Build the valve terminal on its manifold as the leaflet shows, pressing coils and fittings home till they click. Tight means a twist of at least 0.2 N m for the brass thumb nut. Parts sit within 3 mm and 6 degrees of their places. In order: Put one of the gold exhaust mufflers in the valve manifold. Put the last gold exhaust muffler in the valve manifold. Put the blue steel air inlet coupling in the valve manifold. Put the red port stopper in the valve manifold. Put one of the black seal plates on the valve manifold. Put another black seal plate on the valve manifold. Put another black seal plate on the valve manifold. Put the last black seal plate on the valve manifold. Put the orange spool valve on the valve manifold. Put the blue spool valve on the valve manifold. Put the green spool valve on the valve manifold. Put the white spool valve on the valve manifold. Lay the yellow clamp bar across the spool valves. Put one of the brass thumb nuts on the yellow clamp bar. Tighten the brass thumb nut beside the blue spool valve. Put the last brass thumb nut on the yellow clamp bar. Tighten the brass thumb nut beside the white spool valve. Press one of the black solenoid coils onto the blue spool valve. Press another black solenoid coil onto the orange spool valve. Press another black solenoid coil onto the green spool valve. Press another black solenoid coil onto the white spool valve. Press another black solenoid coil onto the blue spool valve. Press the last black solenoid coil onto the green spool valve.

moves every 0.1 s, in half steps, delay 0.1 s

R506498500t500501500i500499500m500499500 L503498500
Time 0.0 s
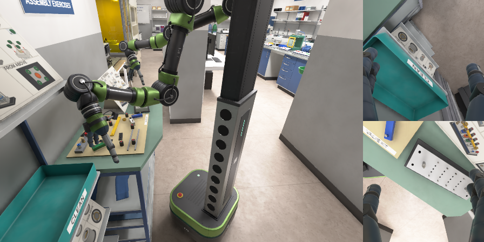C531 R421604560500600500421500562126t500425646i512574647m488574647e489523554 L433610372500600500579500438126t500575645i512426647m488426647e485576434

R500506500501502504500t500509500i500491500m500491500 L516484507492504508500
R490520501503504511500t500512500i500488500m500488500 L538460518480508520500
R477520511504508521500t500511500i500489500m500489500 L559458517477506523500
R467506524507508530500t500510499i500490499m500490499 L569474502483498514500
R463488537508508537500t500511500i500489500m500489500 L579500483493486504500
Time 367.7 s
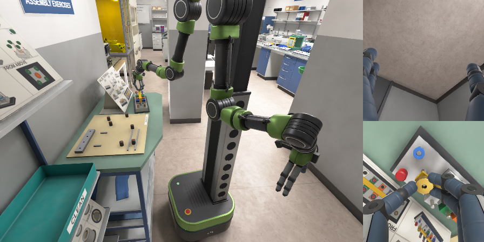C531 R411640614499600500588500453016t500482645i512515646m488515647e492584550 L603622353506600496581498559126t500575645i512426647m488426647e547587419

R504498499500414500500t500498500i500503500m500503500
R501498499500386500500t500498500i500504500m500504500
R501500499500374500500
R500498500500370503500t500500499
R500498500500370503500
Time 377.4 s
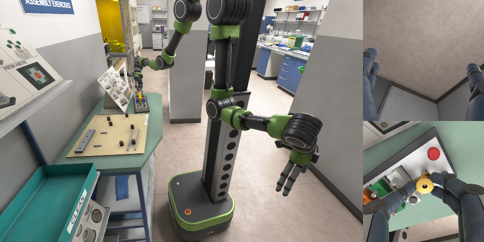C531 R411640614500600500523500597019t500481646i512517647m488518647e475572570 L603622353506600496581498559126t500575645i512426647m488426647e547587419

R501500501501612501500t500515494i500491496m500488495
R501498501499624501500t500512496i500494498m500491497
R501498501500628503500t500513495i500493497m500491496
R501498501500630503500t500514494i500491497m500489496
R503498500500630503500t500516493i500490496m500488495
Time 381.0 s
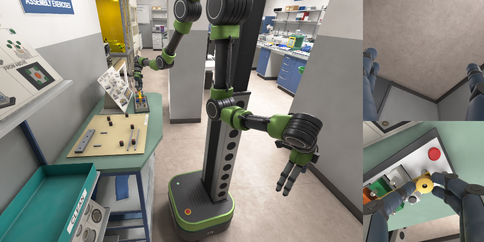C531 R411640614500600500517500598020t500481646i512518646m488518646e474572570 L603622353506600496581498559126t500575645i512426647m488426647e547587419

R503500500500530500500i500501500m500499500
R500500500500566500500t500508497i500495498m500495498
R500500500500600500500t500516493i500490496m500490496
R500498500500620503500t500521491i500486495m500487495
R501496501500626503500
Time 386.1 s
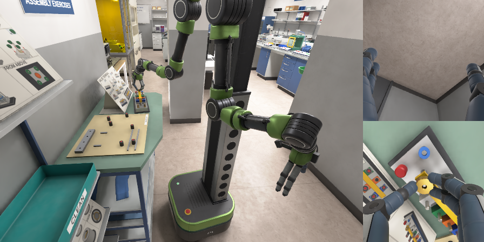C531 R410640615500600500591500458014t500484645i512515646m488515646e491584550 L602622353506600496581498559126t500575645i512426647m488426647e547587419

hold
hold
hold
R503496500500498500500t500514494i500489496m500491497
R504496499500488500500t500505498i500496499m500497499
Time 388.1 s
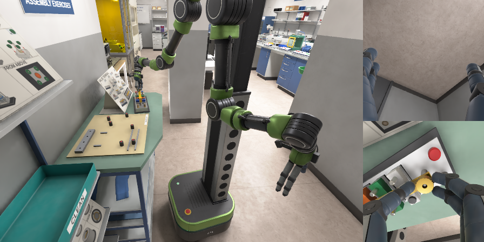C531 R411640614500600500516500599026t500478645i512521647m488521647e474571571 L603622353506600496581498559126t500575645i512426647m488426647e547587419

hold
R503498500500504500500t500505500i500495500m500495500
R503498500500506500500
R503498500500508500500t500505500i500495500m500494500
R501498499500516500500t500501500i500499500m500498500
R500500500500552500500t500506497i500495498m500496498
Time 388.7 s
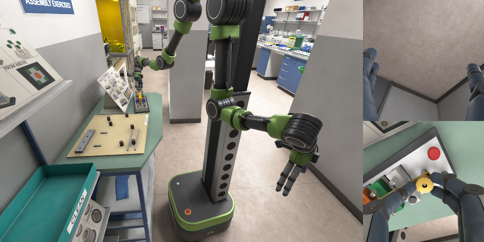C531 R411640614500600500519500598018t500482646i512518647m488517647e474572570 L603622353506600496581498559126t500575645i512426647m488426647e547587419

R500500500500594500500t500513494i500491496m500491496
R501500501500624503500t500514494i500489496m500490496
R501496501500630503500
R503496500500596503500t500515494i500489496m500490496
Rt500516493i500488496m500488496
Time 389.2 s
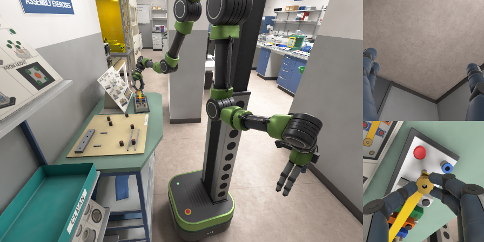C531 R411640614500600500578500563015t500483644i512516646m488515646e484579562 L603622353506600496581498559126t500575645i512426647m488426647e547587419

R503496500500520503500t500517492i500487495m500488495
hold
Rt500515494i500489496m500490496
Rt500512496i500491497m500492497
R503496500500520500500t500515494i500489496m500490496
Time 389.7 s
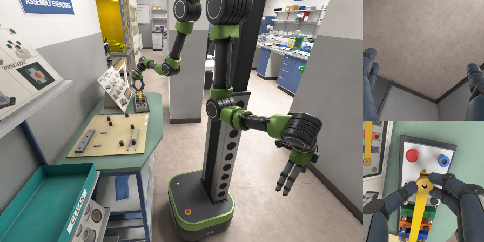C531 R411640614499600500586501550014t500484644i512516646m488514646e485580560 L603622353506600496581498559126t500575645i512426647m488426647e547587419

R504498501500558500500t500514495i500490497m500491497
R504498501500590500500t500513495i500491497m500492497
R504496501500610500500t500515494i500490496m500491496
R504496501501616501500t500517493i500489496m500489496
R504498501501620501500t500518492i500488495
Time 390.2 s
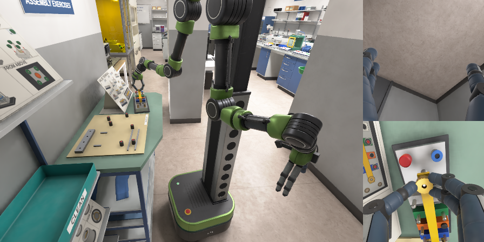C531 R411640614500600500600500502014t500483645i512515646m488514646e490583553 L603622353506600496581498559126t500575645i512426647m488426647e547587419

R504496501503600503500
R503496500503562503500
R503496500
hold
hold
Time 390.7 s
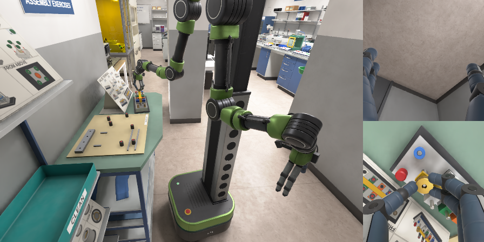C531 R410640614499600500587501452014t500483645i512515646m488514646e492584549 L603622353506600496581498559126t500575645i512426647m488426647e547587419

hold
R504496501500498500500t500513495i500491497m500492497
R504496501500488500500t500505498i500497499m500497499
R506496500500454500500t500499500i500501500m500501500
R504498499500414500500t500498500i500502500m500502500
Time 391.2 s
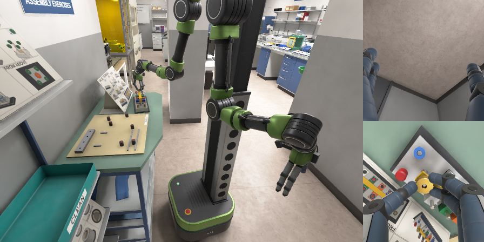C531 R411640614499600500591501458016t500482645i512516646m488515646e492584550 L603622353506600496581498559126t500575645i512426647m488426647e547587419

R503498500500386500500t500497500i500503500m500504500
R501498499500372500500m500503500
R501498499500368500500
R501498499499368501500t500501499
R500496500499370501500t500501499
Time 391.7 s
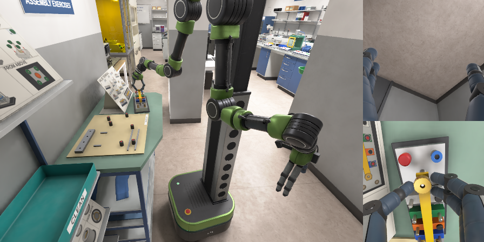C531 R411640614500600501590499543023t500478645i512519646m488518646e486581559 L603622353506600496581498559126t500575645i512426647m488426647e547587419

R500496500497370500500
R501498499497370500500t500501500
R501498499497376500500
R503496497497412500500i500501500m500502500
R501496499497452500500t500499501
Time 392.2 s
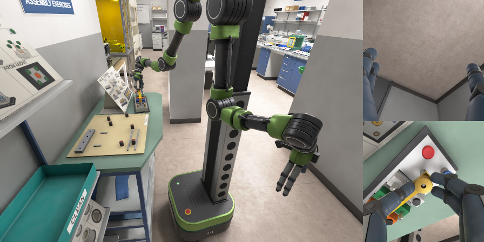C531 R411640614499600500524500597022t500479644i512519646m488518646e475572570 L603622353506600496581498559126t500575645i512426647m488426647e547587419

Ri500502500m500502500
R501498499
Rm500501500
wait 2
R501498499500504500500t500504500i500497500m500497500
R503498500500506500500t500505500i500496500m500496500
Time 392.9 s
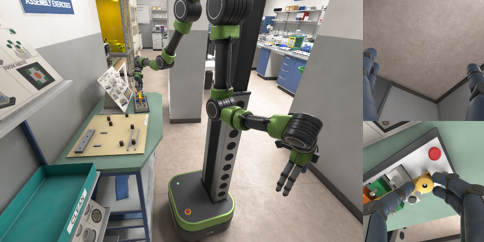C531 R411640614500600499516501599025t500478645i512521646m488521646e474571571 L603622353506600496581498559126t500575645i512426647m488426647e547587419

R503498500500508500500t500505500
R501498501500516500500t500505500i500496500m500496500
R500498500501552499500t500499500i500501500m500496500
R500500500503592500500t500501499i500499500m500501500
R500500500501624501500t500509497i500495499m500496499
